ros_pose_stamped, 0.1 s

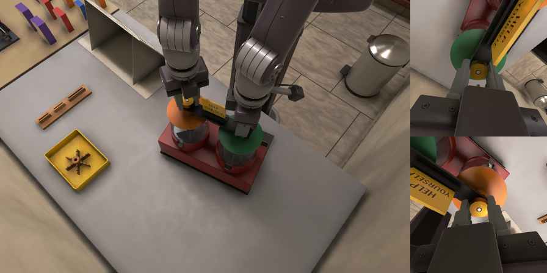R 404 -151 1083, 0 1 -100, 58 -81 -1, 30. L 431 -5 1083, 0 0 -100, -100 -8 0, 30. Base. Camera 756 -5 1667, -42 -12 -90, -27 96 0
right_pose: {position: {x: 0.4039, y: -0.1509, z: 1.0832}, orientation: {x: -0.953, y: -0.304, z: 0.000, w: 0.003}}
right_gripper: {position: 0.0302}
left_pose: {position: {x: 0.4312, y: -0.0049, z: 1.0834}, orientation: {x: 0.736, y: -0.676, z: 0.000, w: 0.002}}
left_gripper: {position: 0.0302}
base: {forward: 0.0000, left: 0.0000, turn_left: 0.000}

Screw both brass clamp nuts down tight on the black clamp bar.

right_pose: {position: {x: 0.4021, y: -0.1512, z: 1.0833}, orientation: {x: -0.997, y: -0.079, z: 0.004, w: 0.001}}
right_gripper: {position: 0.0212}
left_pose: {position: {x: 0.4304, y: -0.0047, z: 1.0827}, orientation: {x: 0.564, y: -0.826, z: -0.001, w: 0.002}}
left_gripper: {position: 0.0212}
base: {forward: -0.0001, left: 0.0001, turn_left: 0.000}
